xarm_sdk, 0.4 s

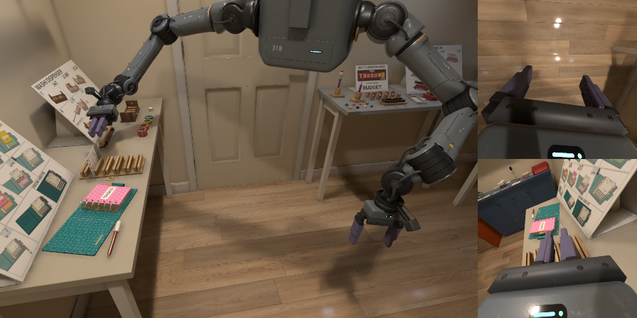R 492 -599 918, 85 43 -31, 42 -90 -11, 16. L 413 355 746, 15 -5 -99, 42 -90 11, 94. Base. Camera 1033 215 1361, -76 -35 -55, -42 91 1
right.set_servo_cartesian([491.8, -598.6, 917.9, -160.8, -70.7, 6.9])
right.set_gripper_position(145)
left.set_servo_cartesian([412.7, 355.2, 746.1, 173.6, -6.5, 25.5])
left.set_gripper_position(850)
base.move(0.0, 0.0, 0.0)

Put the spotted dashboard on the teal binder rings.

right.set_servo_cartesian([486.8, -618.0, 888.2, -179.4, -65.2, 34.0])
left.set_servo_cartesian([412.7, 355.4, 746.1, 173.6, -6.5, 25.5])
